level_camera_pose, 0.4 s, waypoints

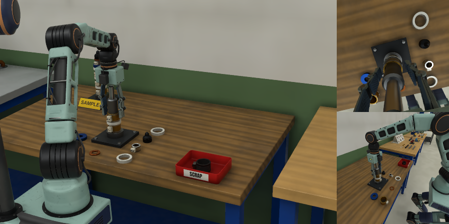R -246 699 1737, 0 100 0, 89 0 -46, 66. Base. Camera 818, -2 38 93, 100 4 0
R438675684500600500589500454066 B500500500

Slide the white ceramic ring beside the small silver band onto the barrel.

R439643681
